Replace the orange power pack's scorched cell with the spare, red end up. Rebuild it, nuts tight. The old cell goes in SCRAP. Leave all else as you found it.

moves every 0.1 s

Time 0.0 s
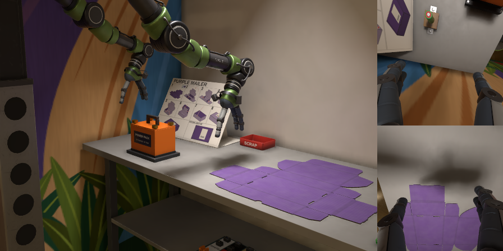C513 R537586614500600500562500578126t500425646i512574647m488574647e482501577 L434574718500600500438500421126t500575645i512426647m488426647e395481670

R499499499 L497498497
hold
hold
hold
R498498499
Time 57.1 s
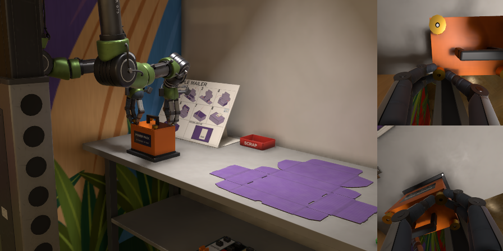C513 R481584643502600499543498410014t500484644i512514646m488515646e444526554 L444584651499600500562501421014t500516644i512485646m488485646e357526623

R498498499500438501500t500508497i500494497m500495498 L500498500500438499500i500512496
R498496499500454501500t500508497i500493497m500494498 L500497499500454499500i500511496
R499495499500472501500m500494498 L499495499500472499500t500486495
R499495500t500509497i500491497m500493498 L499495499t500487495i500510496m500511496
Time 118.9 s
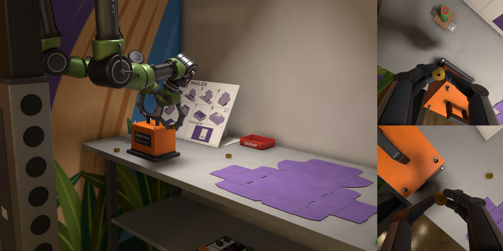C513 R486586623511597520598486514014t500483644i512514646m488515646e440526548 L456585679500600499596500471014t500515644i512485646m488485646e370526632

R554536482495485494500 L495545521500525499500
R554535482494485495500t500512496m500488496 L495548515500525499500
R554535483493485496500 L496550509500525499500
R554535483493485497500 L498550506500524500500
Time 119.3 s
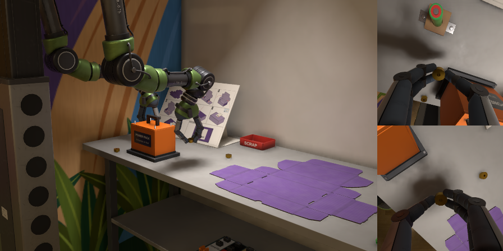C513 R503597618513598516594483531015t500483645i512514646m488515646e448525556 L455601684500600499584500446014t500515644i512485646m488485646e376524638

R553536485492486500500i500491497m500489496 L499548504501523500500
R549537486491486502500t500511496 L499543502501520500500
R538536489490488505500i500492497m500490496 L499534500500514499500
R526533492490490507500t500510496 L498524499t500491497i500509497m500509497
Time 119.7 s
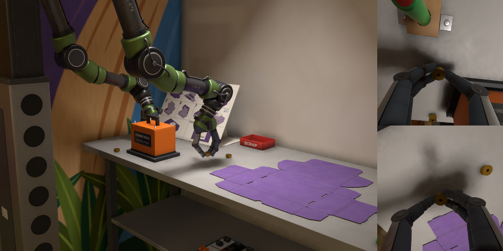C513 R518610614508599508588489545015t500483645i512514646m488515646e463521566 L455614685500600500572500430014t500515644i512485646m488485646e383522645

R514527495491493508500m500491497 L498514499t500497499i500503499m500503499
R505519497493496507500t500507498i500494498m500493498 L498507499t500501500i500499500m500499500
R500511498495499505500t500503499i500498499m500498499 Lt500502500i500498500m500498500
R498505499t500499500i500501500m500501500 Lt500503500i500497500m500497500
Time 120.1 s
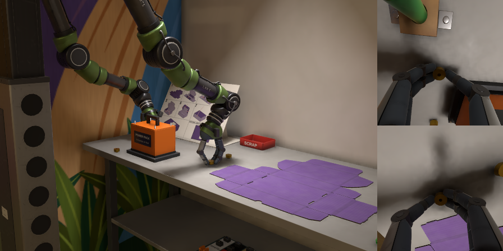C513 R520616613501600501587499550016t500482645i512515646m488516647e477514576 L455617685500600499571499429018t500518644i512483646m488484646e385521646

Rt500498500i500502500m500502500 Lt500503500i500495500m500495500
Rt500497500i500503500m500503500
Rt500496500i500504500m500504500 Li500495500m500495500
Rt500496500i500506500m500505500 Li500496501
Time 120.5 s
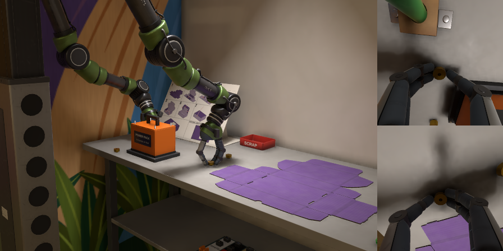C513 R520616614500600500587500549024t500478645i512518646m488520647e478512578 L455617685500600499571499429024t500521644i512480646m488480646e385521646

Ri500505500 Lm500497501
Lt500499500
Lm500498501
hold
R499498499500499499500t500499500m500499500 L499499500t500504500i500493501m500493501
R499493499503497495500t500503499i500497499m500497499 L499493500t500512501i500485501m500485501
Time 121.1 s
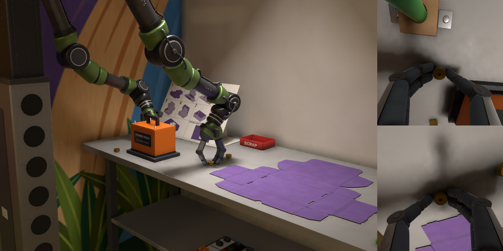C513 R520616614501600500587499549030t500476645i512522646m488523647e478512578 L455617685500600499571499429026t500521644i512478646m488478646e385521646

R498487499507494491500t500501500i500499500m500499500 L499486500t500512501i500483501m500484501
R497481498510492487500t500504499i500497499m500497499 L499480500t500509501i500490500m500491500
R495475498510487485500t500499501i500501501m500501500 L499472499i500499500m500499500
R493466500506473485500t500499501 L499457499i500503500m500503500
